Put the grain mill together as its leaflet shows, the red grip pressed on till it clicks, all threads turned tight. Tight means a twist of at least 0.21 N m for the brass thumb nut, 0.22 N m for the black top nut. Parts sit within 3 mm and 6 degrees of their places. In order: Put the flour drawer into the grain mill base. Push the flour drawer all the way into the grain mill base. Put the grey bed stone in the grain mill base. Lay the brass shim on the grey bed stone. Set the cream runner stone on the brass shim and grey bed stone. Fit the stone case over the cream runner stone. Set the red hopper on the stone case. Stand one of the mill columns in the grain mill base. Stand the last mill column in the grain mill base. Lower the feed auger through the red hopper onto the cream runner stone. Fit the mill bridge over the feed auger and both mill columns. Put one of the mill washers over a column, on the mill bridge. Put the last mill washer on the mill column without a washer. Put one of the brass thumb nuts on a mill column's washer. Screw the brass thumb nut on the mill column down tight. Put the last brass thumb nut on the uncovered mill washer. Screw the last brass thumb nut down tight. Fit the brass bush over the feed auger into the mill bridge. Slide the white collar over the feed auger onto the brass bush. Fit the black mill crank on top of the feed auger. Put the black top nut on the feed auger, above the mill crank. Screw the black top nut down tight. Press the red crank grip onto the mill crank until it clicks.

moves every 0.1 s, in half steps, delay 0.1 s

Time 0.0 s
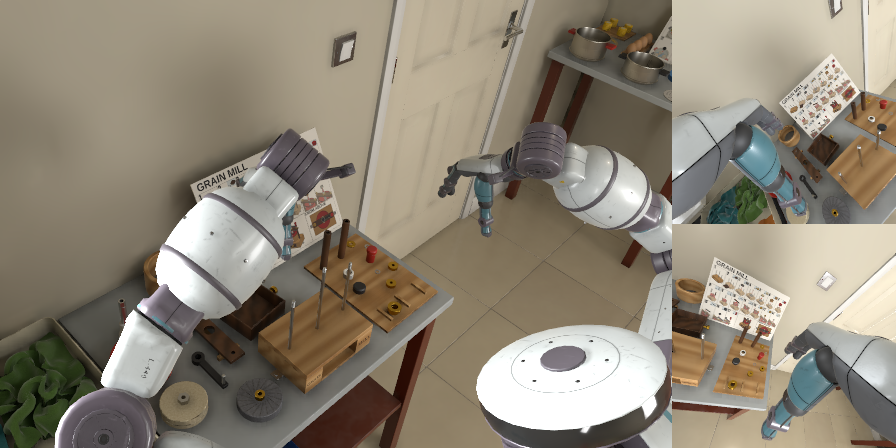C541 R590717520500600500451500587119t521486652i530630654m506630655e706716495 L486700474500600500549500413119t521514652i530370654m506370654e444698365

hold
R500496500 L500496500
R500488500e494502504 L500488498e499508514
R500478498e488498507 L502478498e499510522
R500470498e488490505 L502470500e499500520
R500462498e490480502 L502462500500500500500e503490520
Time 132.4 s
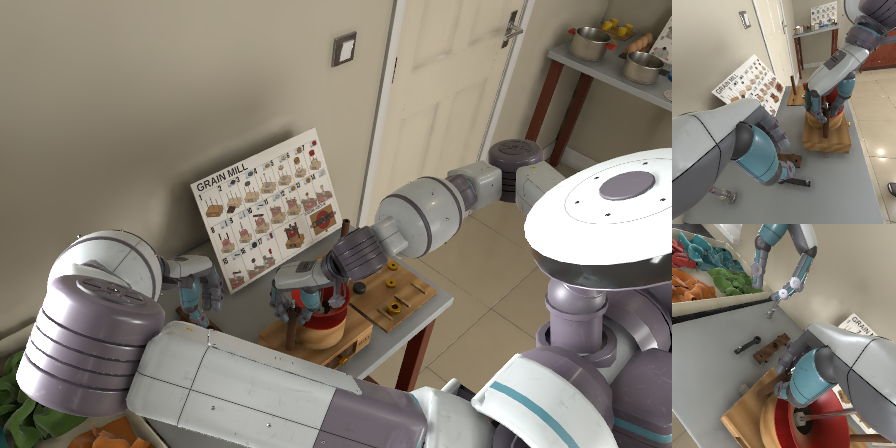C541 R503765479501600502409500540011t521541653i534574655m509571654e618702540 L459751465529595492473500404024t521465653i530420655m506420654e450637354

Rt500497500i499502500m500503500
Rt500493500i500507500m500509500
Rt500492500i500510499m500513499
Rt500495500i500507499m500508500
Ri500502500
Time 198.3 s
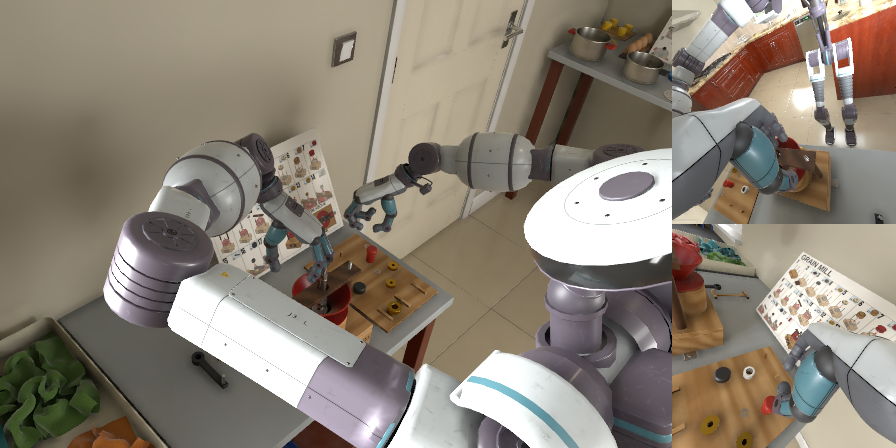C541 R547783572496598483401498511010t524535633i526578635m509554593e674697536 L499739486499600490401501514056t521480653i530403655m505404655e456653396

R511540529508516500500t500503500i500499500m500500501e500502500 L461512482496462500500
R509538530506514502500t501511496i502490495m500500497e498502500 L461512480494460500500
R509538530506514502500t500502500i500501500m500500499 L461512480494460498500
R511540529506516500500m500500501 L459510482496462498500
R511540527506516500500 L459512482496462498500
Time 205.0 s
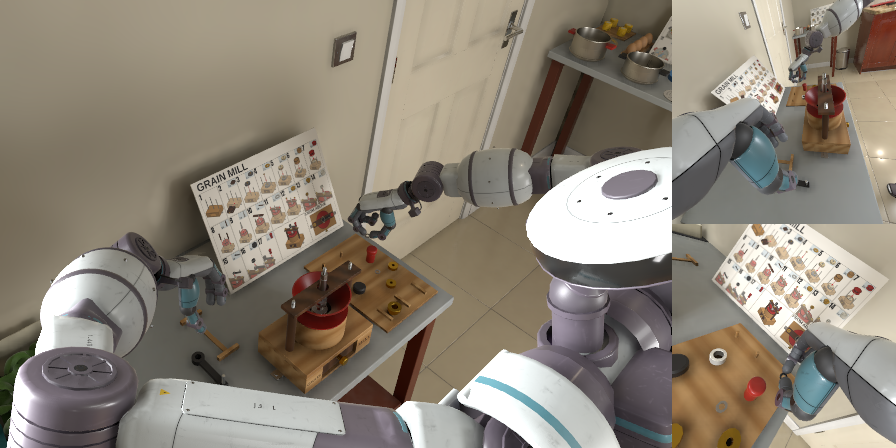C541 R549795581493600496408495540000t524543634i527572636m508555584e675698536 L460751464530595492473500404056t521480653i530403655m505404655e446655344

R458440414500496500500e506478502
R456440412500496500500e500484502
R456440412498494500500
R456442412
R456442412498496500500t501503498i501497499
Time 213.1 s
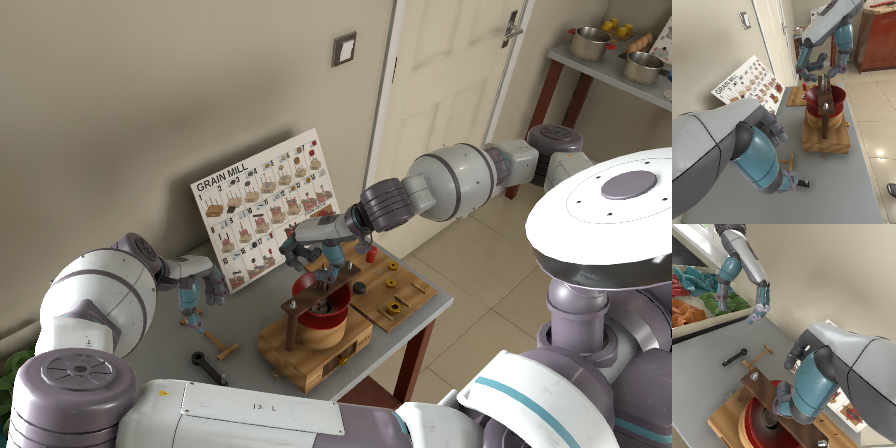C541 R510743490492600495411495545013t524535633i526581635m508554593e638692543 L460751464530595492473500404056t521480653i530403655m505404655e446655344

hold
hold
R498500500
R502500504500502498500t500502500i500499500
R513498515500510498500t500502499
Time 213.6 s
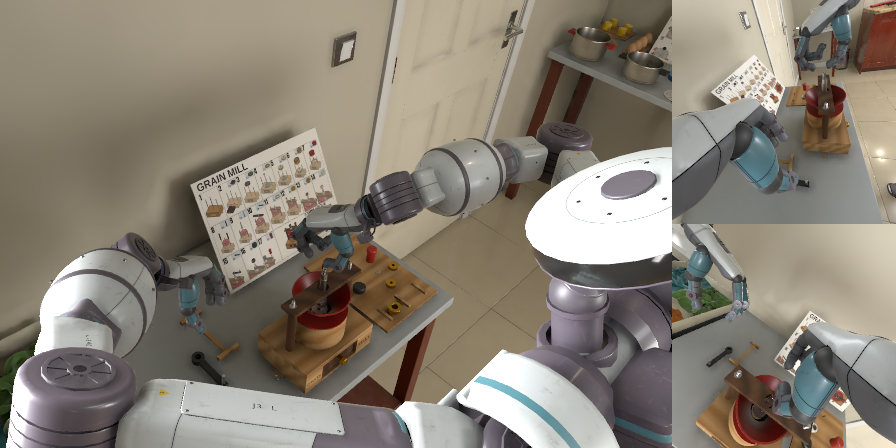C541 R513740495491600496416495554013t524535633i526581635m508554593e641691543 L460751464530595492473500404056t521480653i530403655m505404655e446655344

R526498531500518500500t501509497i501492497m500500498
R536508544500528500500t500502500i500498500m500500501
R543520552500534500500t500504499i500495499m500500499
R545528556502536500500t501510496i502490496m500500496e536506496
R545530556502536500500t500498501i500502501m500500501e534504496
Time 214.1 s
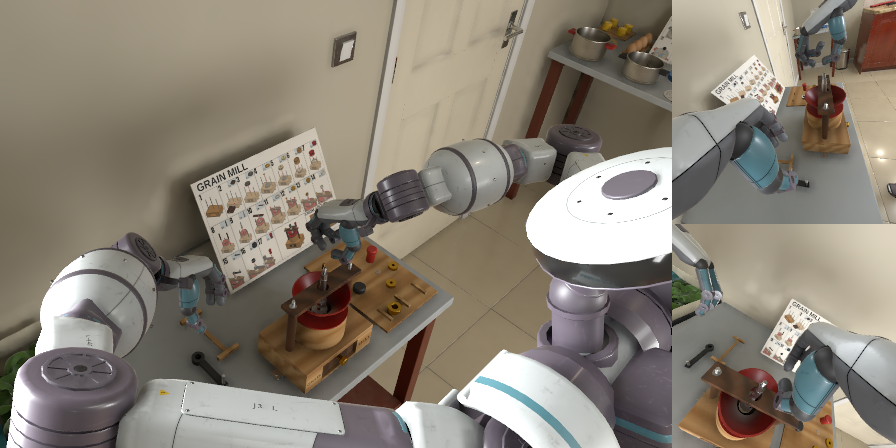C541 R520742504491600497428495569005t524540632i526577634m509554592e647692542 L460751464530595492473500404056t521480653i530403655m505404655e446655344

R545532556502536500500m500500502e530506495
R545534556500538498500t499493503
R545540558500538498500i499502501
R545548556502536498500
R545558558502536500500
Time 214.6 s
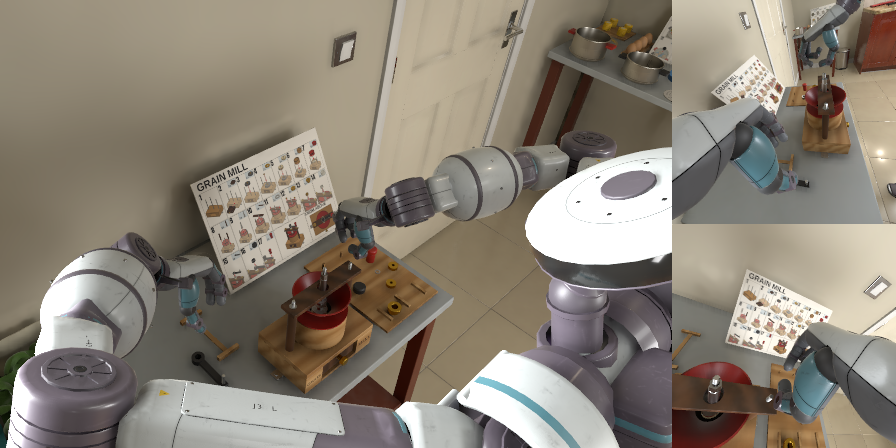C541 R532750519491600500455496589007t524539633i526578635m509554592e656695541 L460751464530595492473500404056t521480653i530403655m505404655e446655344

R545566556502536500500e520518491
R545574556502536498500e514520493
R543576556502536498500e512522493
R545580556500538498500e512528491
R545576558502538500500e510526492
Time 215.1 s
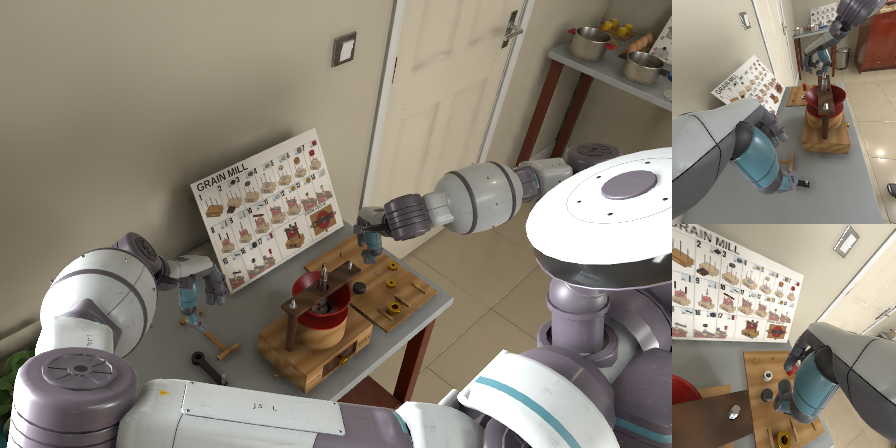C541 R543768535492600504487495599008t524538633i526578635m509554592e661700539 L460751464530595492473500404056t521480653i530403655m505404655e446655344

R545578556502536500500e506526492
R545578554502536500500e504528494
R545574556502536500500e500526492
R545578554500536498500e498528492
R539576552500532500500e494528492
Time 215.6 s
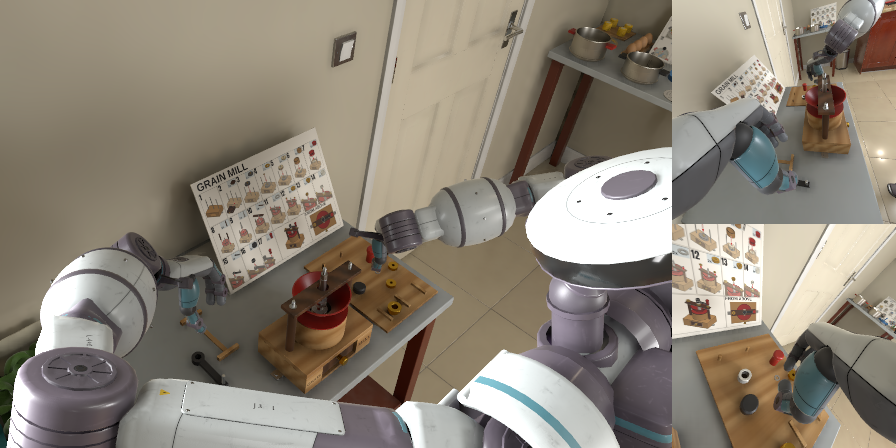C541 R555789550494600506521495598008t524538633i526578635m509554592e663707537 L460751464530595492473500404056t521480653i530403655m505404655e446655344

R534574542502528500500e490528494
R521556525502518500500
R509532512
R502514502
hold
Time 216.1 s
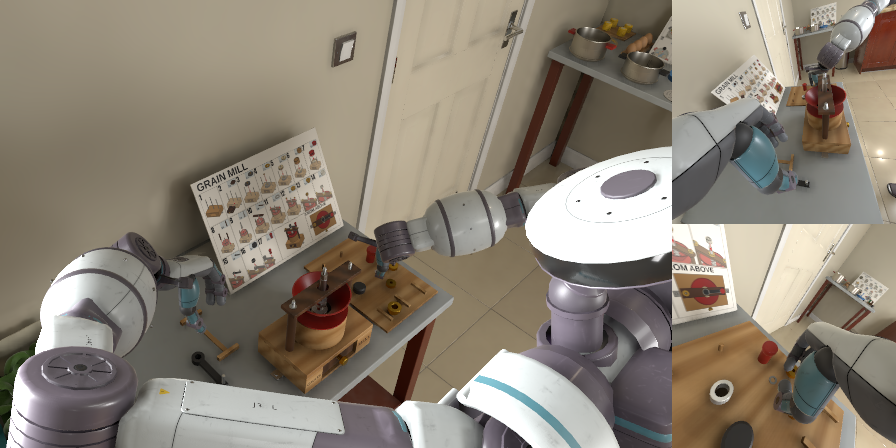C541 R562805560495600507540495592008t524538633i526578635m509554592e662713535 L460751465530595492473500404056t521480653i530403655m505404655e446654344

hold
hold
hold
R496502502
R494506502
R492506502
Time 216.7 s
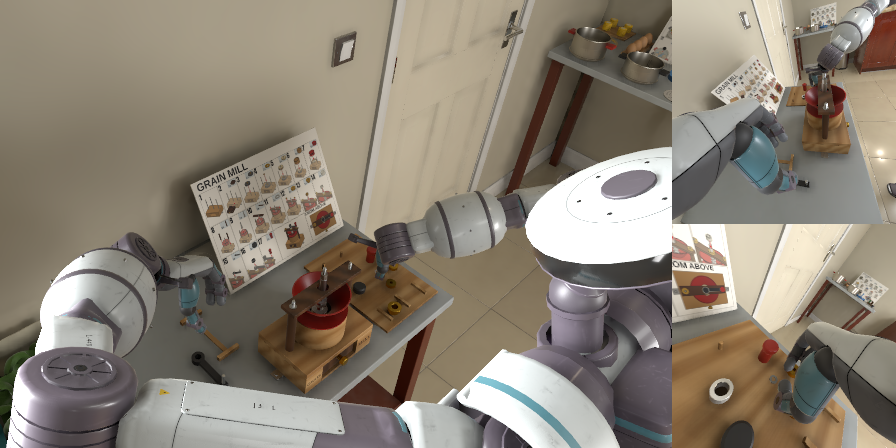C541 R561805560495600508540495592008t524538633i526578635m509554592e661713535 L460751464530595492473500404056t521480653i530403655m505404655e446655344

R490506502
R490506502
R492508502
R494508502
R496508502
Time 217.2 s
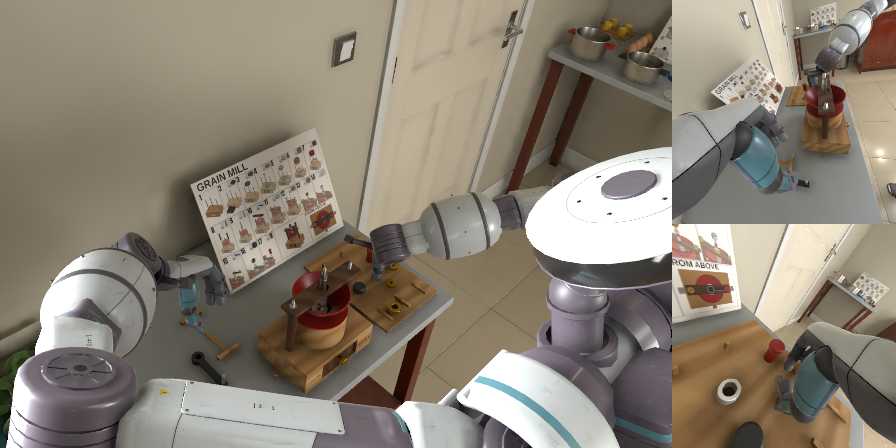C541 R559807560495600507540495592008t524538633i526578635m509554592e659715535 L460751464530595492473500404056t521480653i530403655m505404655e446655344

R498508502
R498508500
R498506500
R500506500
R500506500
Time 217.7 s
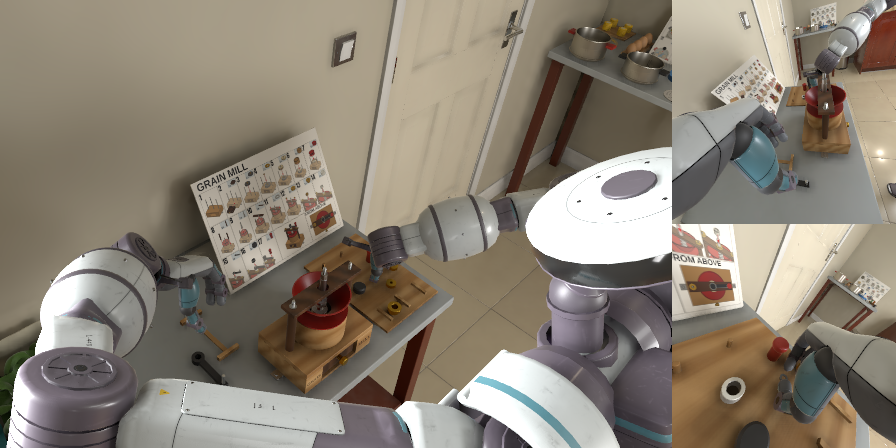C541 R558809561495600507540495592008t524538633i526578635m509554592e658716535 L460751464530595492473500404056t521480653i530403655m505404655e446655344

R500506500500502498500
R500500500500500500500
hold
hold
hold
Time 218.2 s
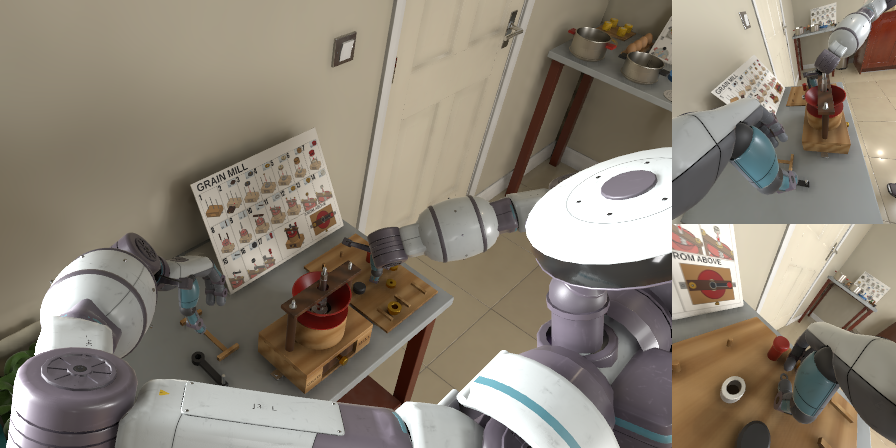C541 R558810560495600507540495592007t524539633i526578635m509554592e658716535 L460751464530595492473500404056t521480653i530403655m505404655e446655344

hold
hold
R500502500500502498500t500502501i500498500
Rt500506500i500495500
hold
Ri501495500
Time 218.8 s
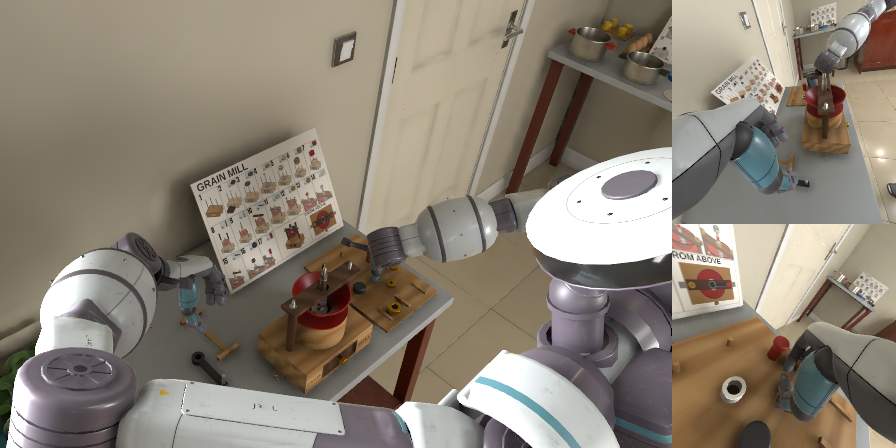C541 R558810560496600507541495591002t524542633i526575636m509554592e657717535 L460751464530595492473500404056t521480653i530403655m505404655e446655344

Rt500502500i501495500
Rt500497501i500499500
Rt500500499i500498498m500500499
Rm500499496
Rt501502499i501497499
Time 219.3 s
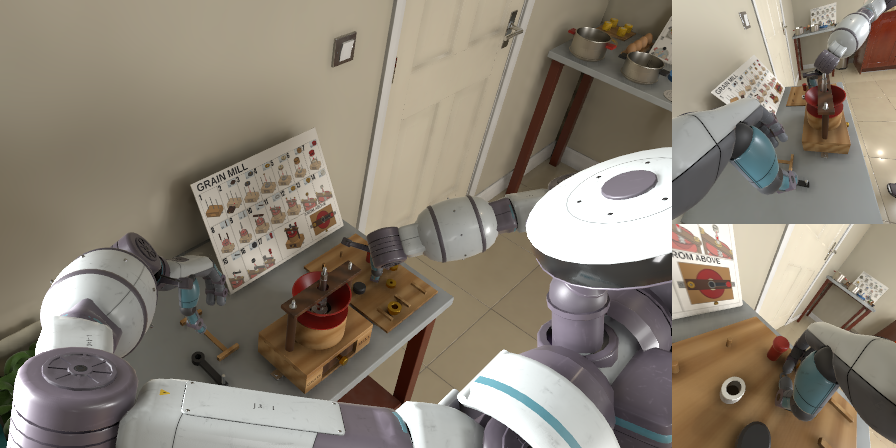C541 R559810561496600507541495591000t524543633i527572635m509554592e657717535 L460751464530595492473500404056t521480653i530403655m505404655e446655344

Rm500500496
Rm500500496
Ri500497499m500500496
Rm500500497
hold
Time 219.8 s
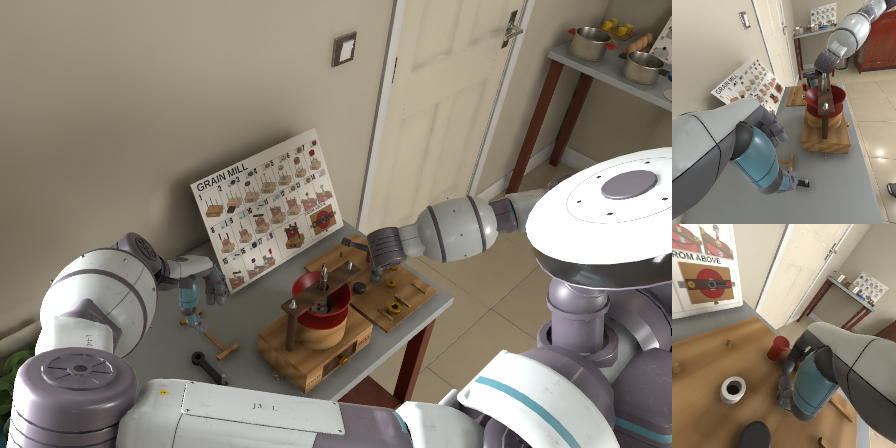C541 R559810560496600507541495591000t524543633i527572636m509554585e657717535 L460751464530595492473500404056t521480653i530403655m505404655e446655344

R500500500
R500488500
R500474500
R498454500500498500500t500502500m500501500
R498442496500494500500
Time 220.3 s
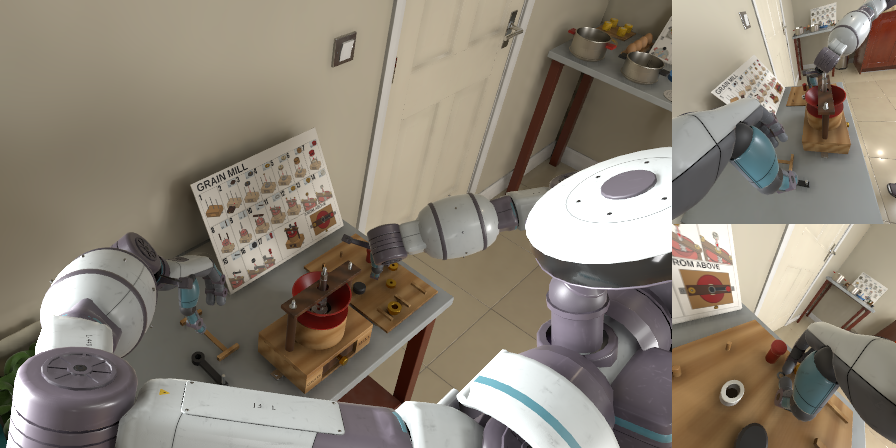C541 R558806560496600508540495591000t525543633i527571635m509554584e658716535 L460751465530595492473500404056t521480653i530403655m505404655e446655344

R493434484500486500500m500500501
R487436473500474500500t500501500i500499500e520466507
R480444465500466500500t500501500i500499500e520466505
R483462471500470500500t499502501i500498501m500500508e518476503
R489482484t499504501i500496501
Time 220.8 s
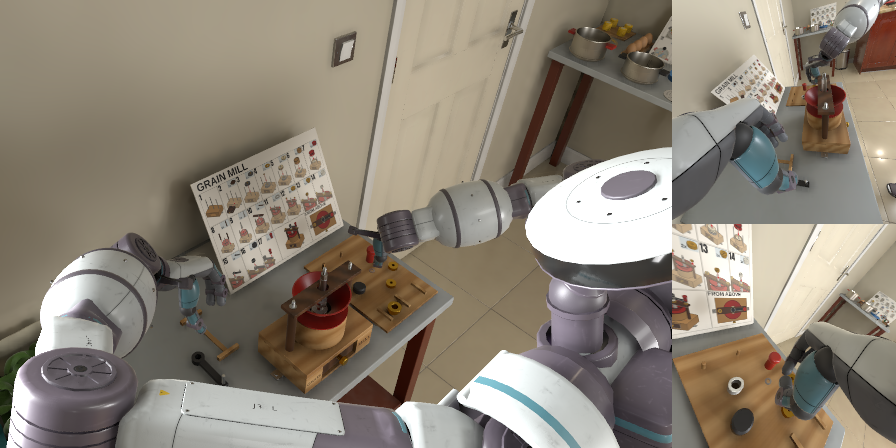C541 R555790555495600507521494598000t525545633i527569635m509554585e663708536 L460751464530595492473500404056t521480653i530403655m505404655e446655344

R498500496498496500500t500505500
R500500502t500505500
Rt501502499i501497499
Rt501502498i501497498m500500497
hold
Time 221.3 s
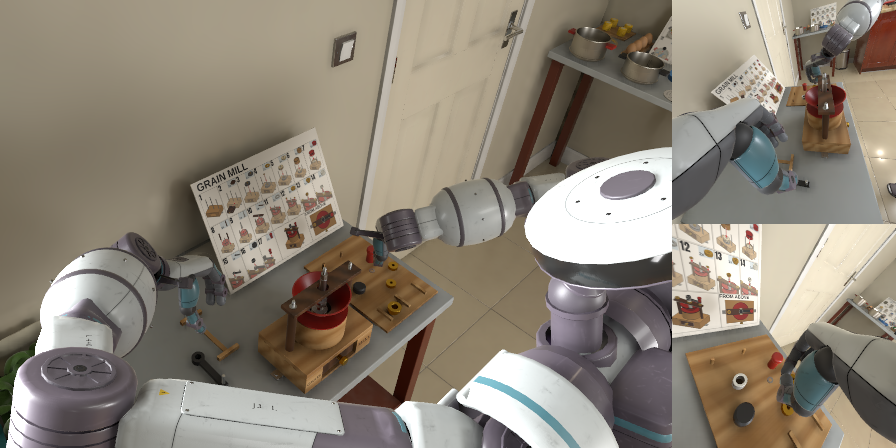C541 R555789553494600507517495598000t524549634i528566636m509554592e664707537 L460751465530595492473500404056t521480653i530403655m505404655e446655344

R500492500t500500499i500500499
R500482500t500495500i499506500m500500501
R500480500t500491500i498511500m500500503
Rt500491500i498511500m500500503
Ri499507500
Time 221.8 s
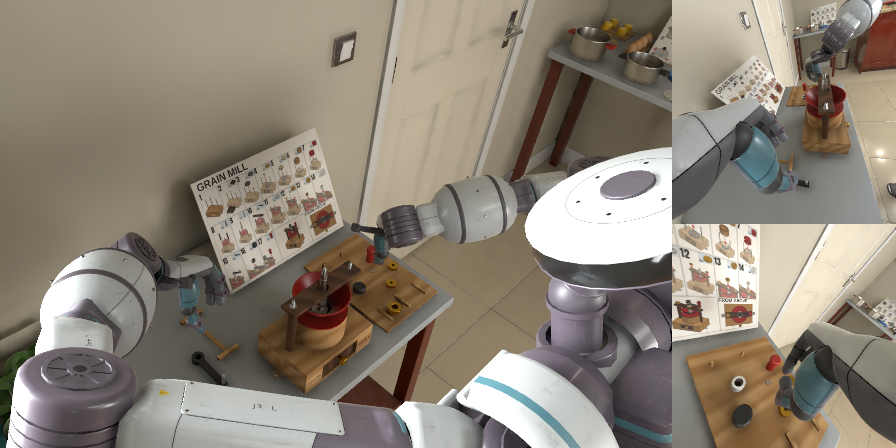C541 R555786553494600507518494598001t524543633i527574635m509554592e665706537 L460751464530595492473500404056t521480653i530403655m505404655e446655344

hold
hold
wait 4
R500502500500502500500
R500506502500510500500
R500512504500520500500
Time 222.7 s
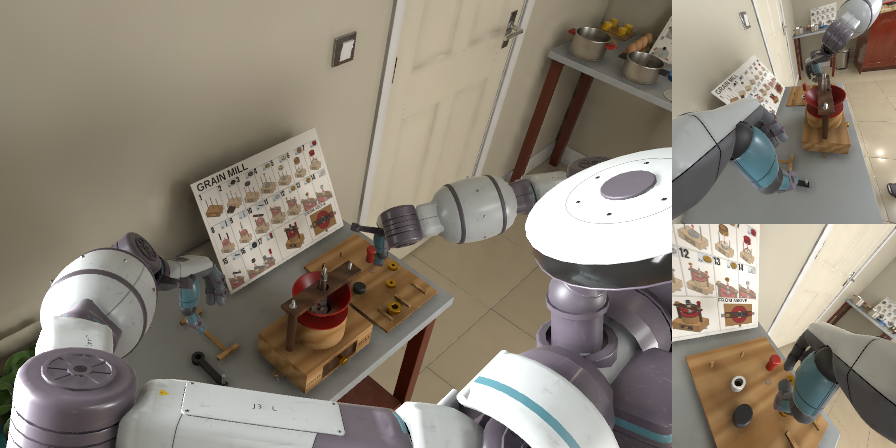C541 R555787553494600507519495598007t524538633i526578635m509554593e665706537 L460751464530595492473500404056t521480653i530403655m505404655e446655344

R502518506500530500500
R502522508500536500500
R502522508500536498500e460522502
R502522508500536498500e460520502
R502520508502536500500e462522500
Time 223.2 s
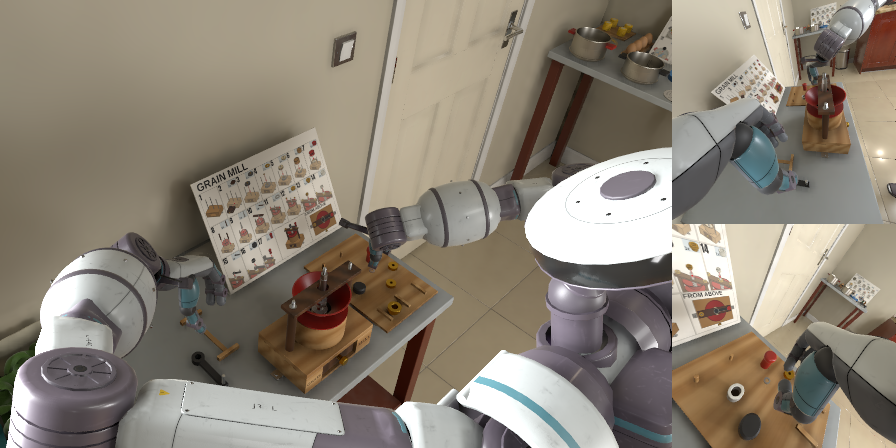C541 R555792555496600508546495589007t524539633i526578635m509554593e657712537 L460751464530595492473500404056t521480653i530403655m505404655e446655344

R502522508502536500500e464526496
R504522508500536498500e466526496
R502526508500536498500e466526494
R504536506500534498500e468530494
R500540506500530500500e470528491
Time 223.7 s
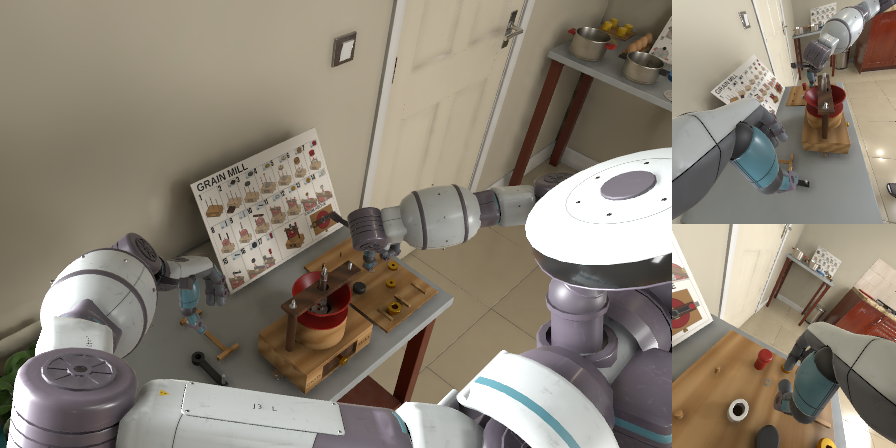C541 R556798557499600509572495569007t524539633i526578635m509554593e648718536 L460751464530595492473500404056t521480653i530403655m505404655e446655344

R502542504500520500500
R500528504500510500500
R502516500
hold
hold
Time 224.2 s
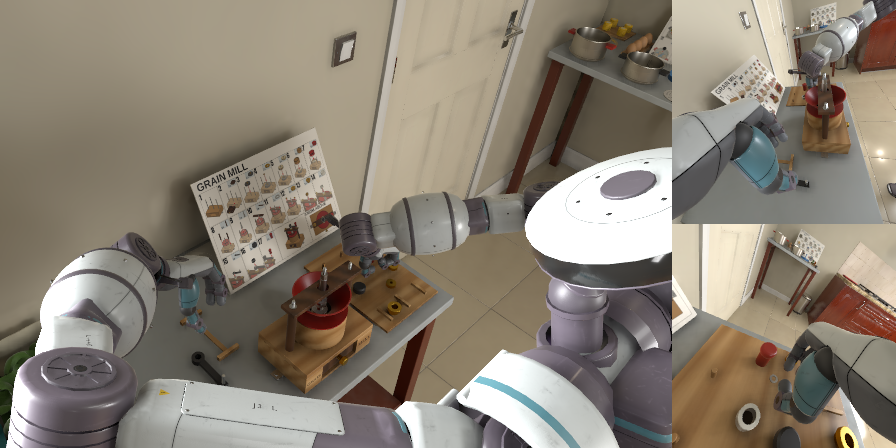C541 R557805558501600508581495559007t524539633i526578635m509554593e644723534 L460751464530595492473500404056t521480653i530403655m505404655e446655344

hold
hold
R498502504
R494506506
R492506508
R494506508
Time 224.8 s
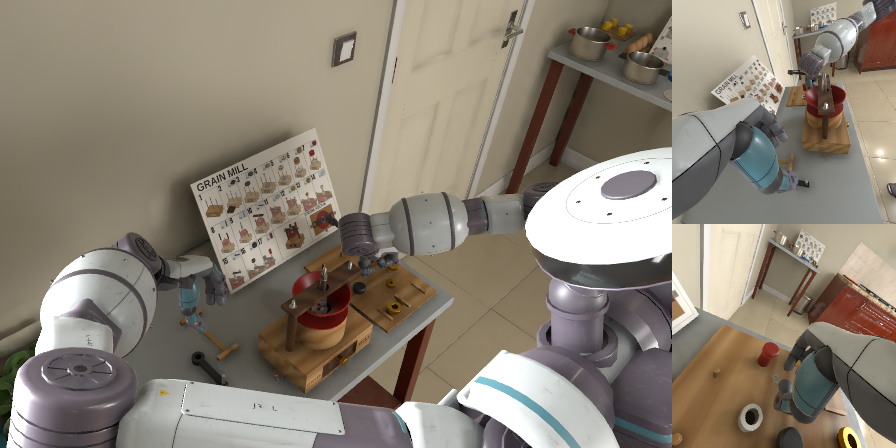C541 R556806559500600508580495559007t524539633i526578635m509554593e643724534 L460751464530595492473500404056t521480653i530403655m505404655e446655344

R496506508502500500500
R496508506
R496510504
R496510504
R498510502
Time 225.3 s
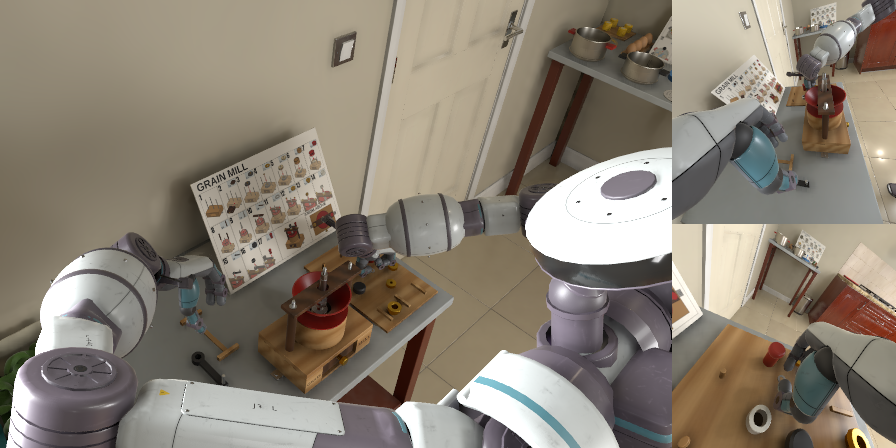C541 R555808561501600509580494559007t524539633i526578635m509554593e641725533 L460751464530595492473500404056t521480653i530403655m505404655e446655344

R500506500
R500506500
R500506500
R500506500
R500500500
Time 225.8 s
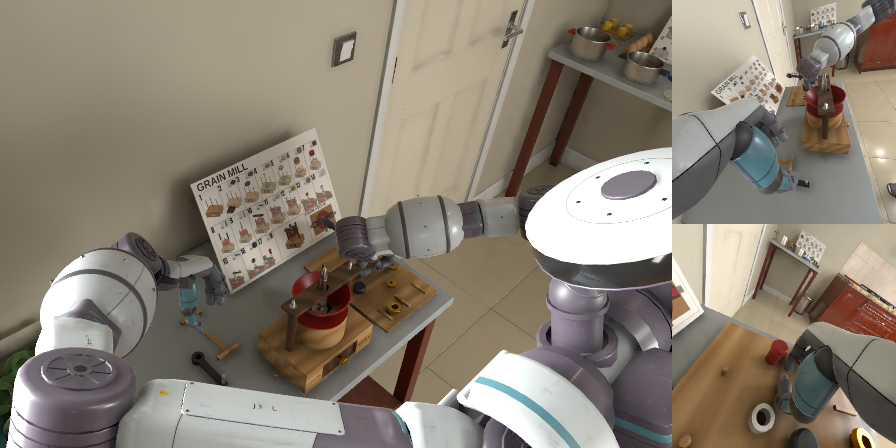C541 R555810561500600509580494559007t524539632i526578635m509554593e641725533 L460751464530595492473500404056t521480653i530403655m505404655e446655344

Rt500499501
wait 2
Rt500499501
hold
Rt500502500i500498500
R500502500t500505500i501495500
R500504500
Ri501495500
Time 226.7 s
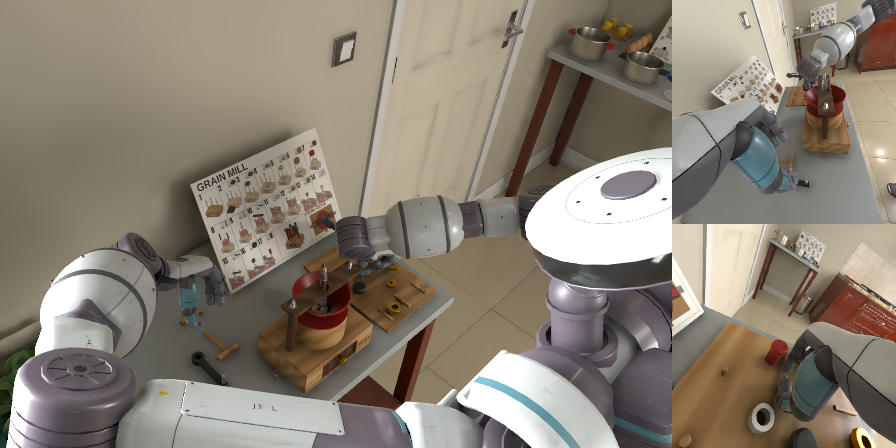C541 R555810561500600509580494559002t524541633i527575635m509554593e641725533 L460751464530595492473500404056t521480653i530403655m505404655e446655344

Rt500502500i500495500
Rt500502500i500495500
Rt500499500i500499499
Rt500501499i500498498m500500497
Rm500499496
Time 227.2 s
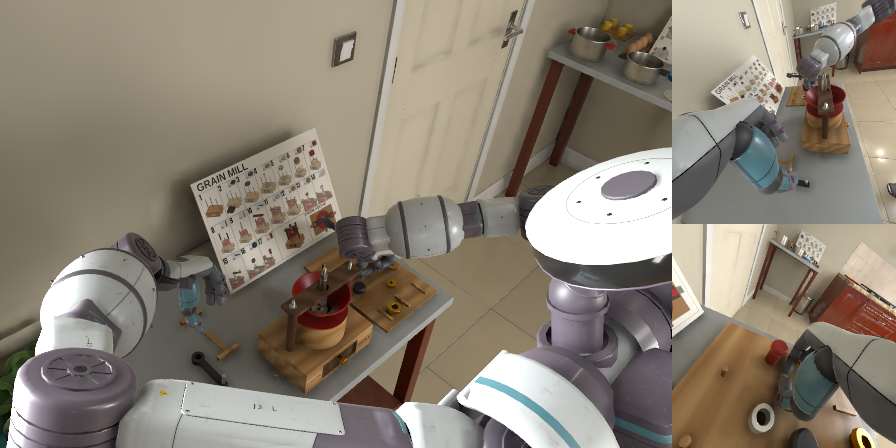C541 R555810561500600509580494559000t524542633i527572636m509554593e641725533 L460751464530595492473500404056t521480653i530403655m505404655e446655344

Rt500503499i500496498m500500496
Rm500500496
Rm500500496
Rm500500496
hold
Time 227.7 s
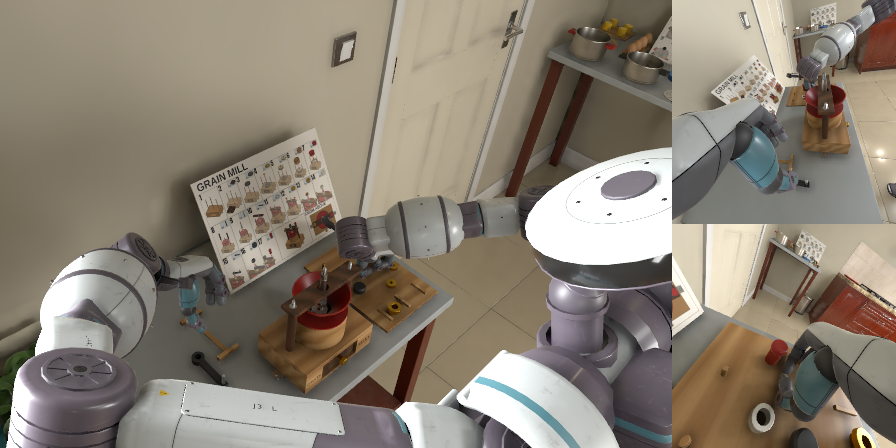C541 R555810561500600509580494559000t524542633i527572635m509554586e641725533 L460751464530595492473500404056t521480653i530403655m505404655e446655344

hold
R500488500
R500472500
R500450500i500497499m500501499
R500436496500496500500m500501500
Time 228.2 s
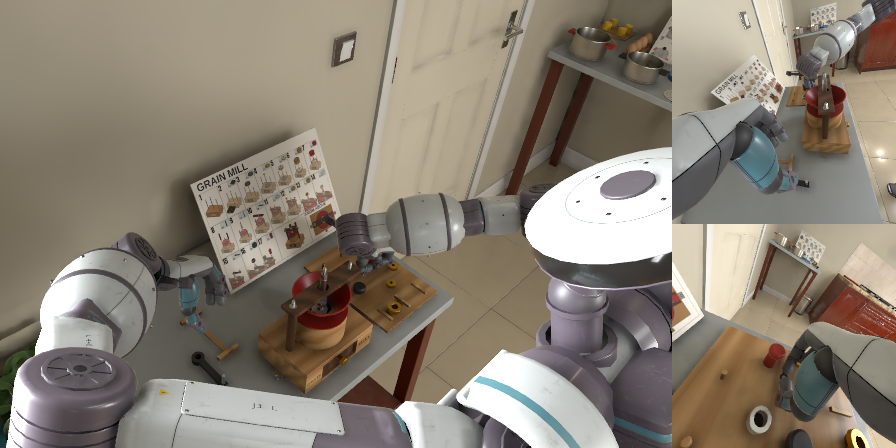C541 R555806561500600509580494559000t524542633i527571635m509554584e642725533 L460751465530595492473500404056t521480653i530403655m505404655e446655344

R495430488500484500500m500500501e517466513
R489436479500472500500e519462513
R487450473500464500500m500500501
R487462471498462498500
R486468469498460498500
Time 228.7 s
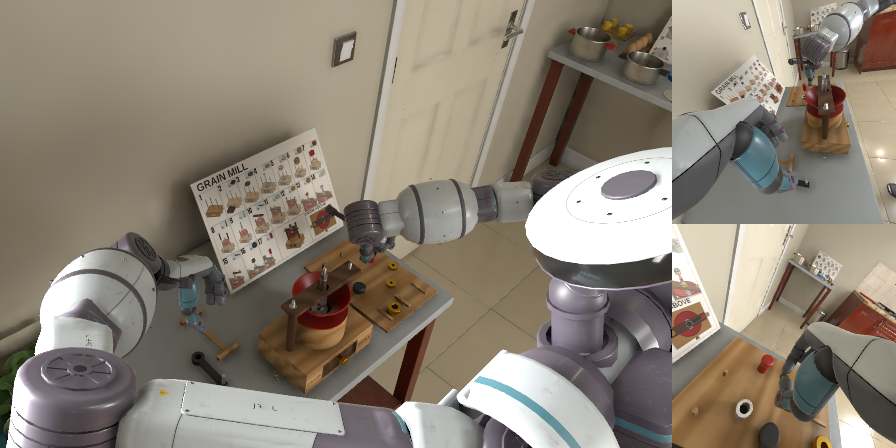C541 R553790556498600509566494575000t524542633i527571636m509555584e646717536 L460751464530595492473500404056t521480653i530403655m505404655e446655344

R485466471500460500500
R484468469500460502500
R484470469498462500500m500500499e524472507
R484468469498462500500e524470507
R485466471498460500500e526472505
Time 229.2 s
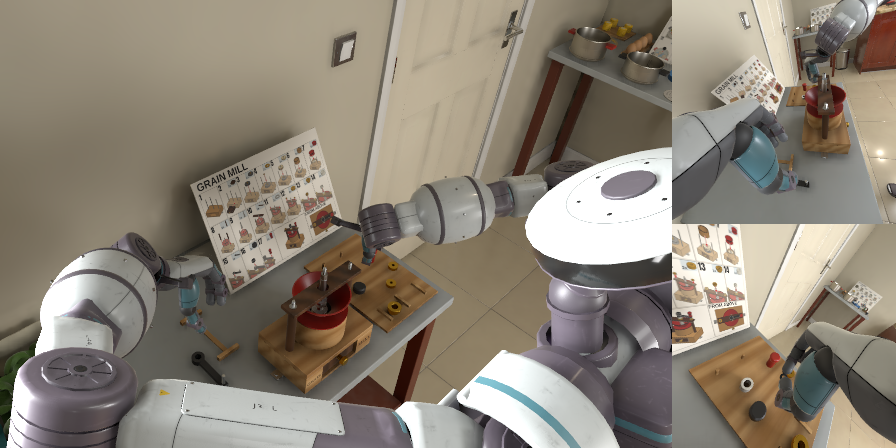C541 R549782548496600508535494593000t524542633i527571636m509555584e652711538 L460751464530595492473500404056t521480653i530403655m505404655e446655344

R487468471500460500500e530474503
R487468471500460502500
R486468469498460502500
R486470469498460500500
R485468471500460500500m500500499
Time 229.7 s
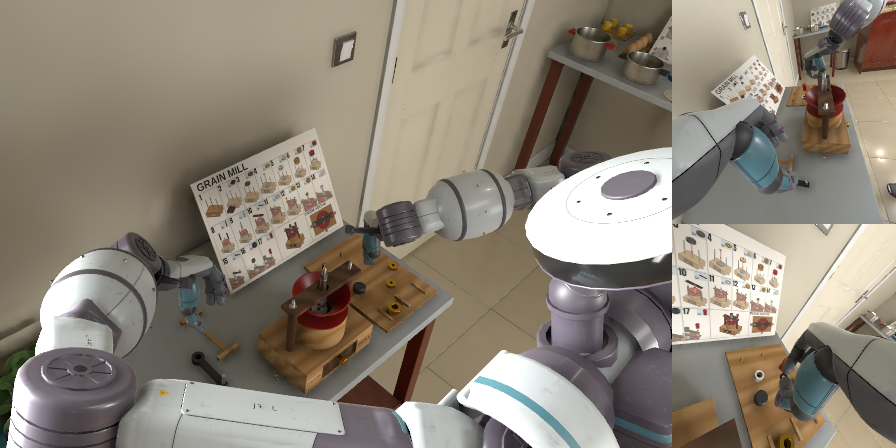C541 R545773539493600506499494600000t524542633i527571636m509555584e659704538 L460751464530595492473500404056t521480653i530403655m505404655e446655344

R485468471500460502500
R485468471498462502500
R487468471498462500500e524472499
R484468469498460500500e524472499
R485468471498460500500i501497498e526474499
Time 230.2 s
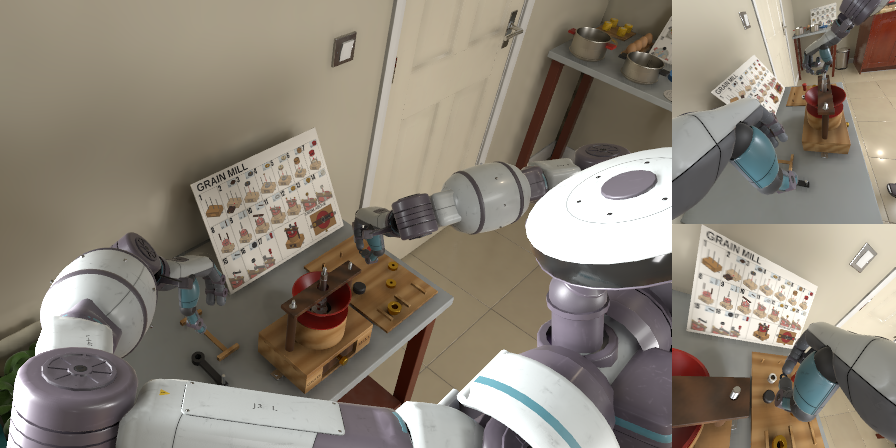C541 R541764531492600503463494593000t524542633i527571636m509555583e665699538 L460751464530595492473500404056t521480653i530403655m505404655e446655344

R485468471498460500500
R485466473498460502500
R485468471498460502500
R484468469498460502500
R485468471498460500500
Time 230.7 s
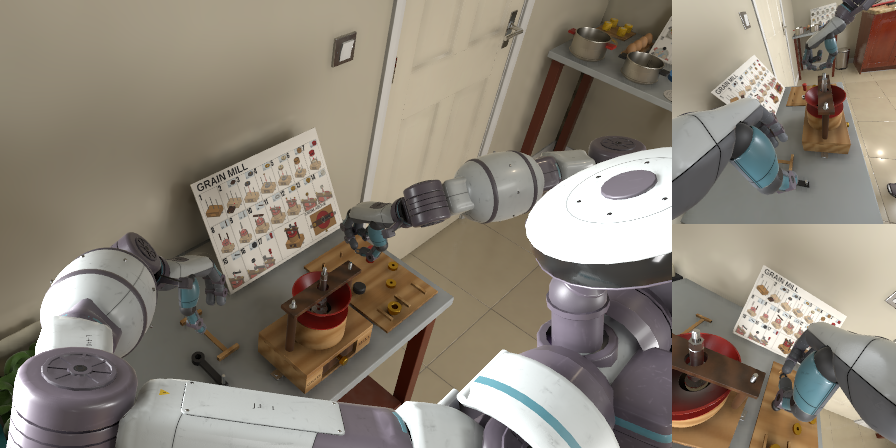C541 R537756523491600500432494573000t524542633i527571635m509555583e671693538 L460751464530595492473500404056t521480653i530403655m505404655e446655344

R487472473498462500500
R485480475498464502500e508482500
R487488477498468502500
R489502481500474500500
R491512486500480500500i500497499
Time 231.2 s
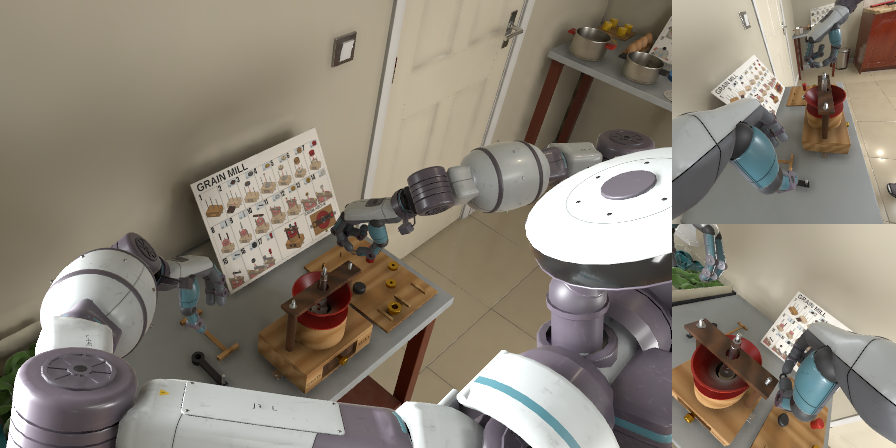C541 R534750515492600497412494548000t524542633i527571635m509555583e673689538 L460751464530595492473500404056t521480653i530403655m505404655e446655344

R496516490498488500500m500500501
R498512494498494500500m500500502
R500508498
hold
R500500500
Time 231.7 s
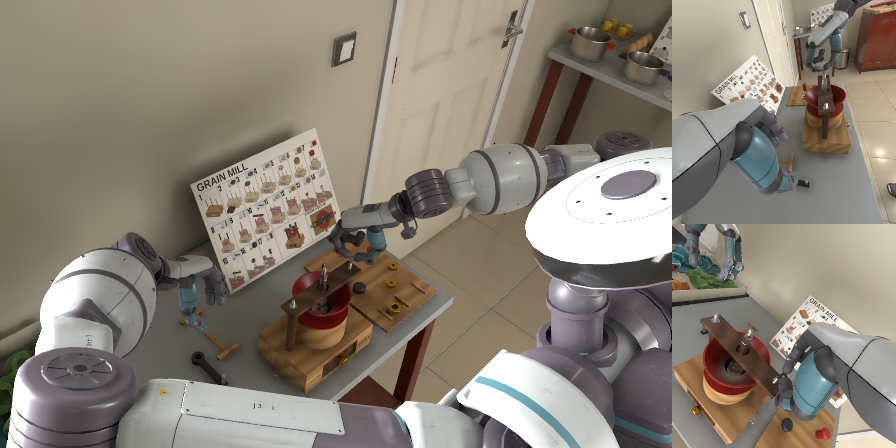C541 R533753513492600496409494540000t524542633i527571636m509555585e672690538 L460751464530595492473500404056t521480653i530403655m505404655e446655344

hold
R500500498
R498502492
R497502486498500502500
R498502490
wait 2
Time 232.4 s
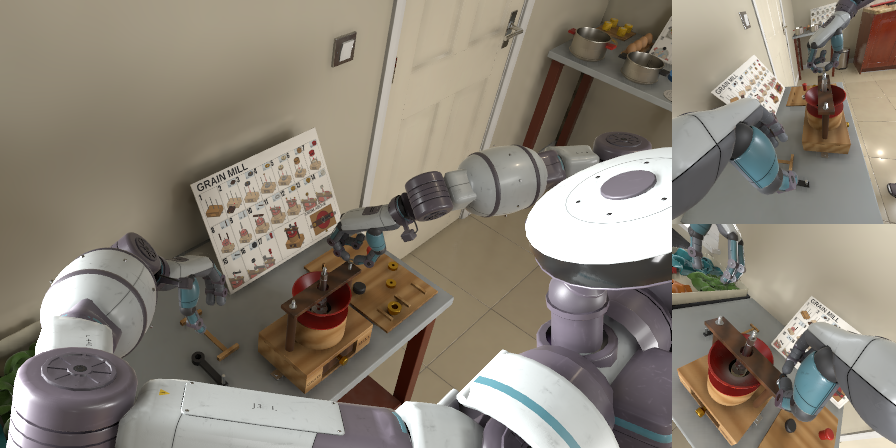C541 R532754511491600495409494541000t524542633i527571636m509555585e672691538 L460751464530595492473500404056t521480653i530403655m505404655e446655344

R500500500
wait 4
R500504500502498500500
R498508500502498498500
R498508500
R500506500
R502504500
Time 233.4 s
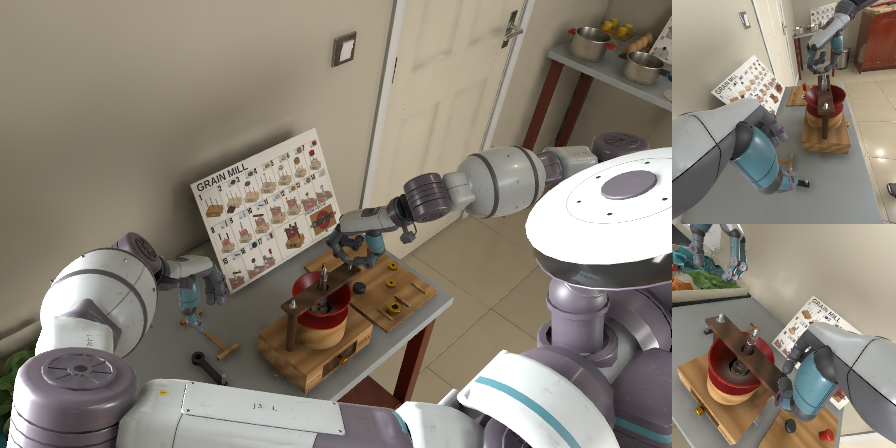C541 R532755511492600496408494540000t524542633i527571636m509555585e671691538 L460751464530595492473500404056t521480653i530403655m505404655e446655344

hold
R500500500
hold
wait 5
R500502500
R500504500
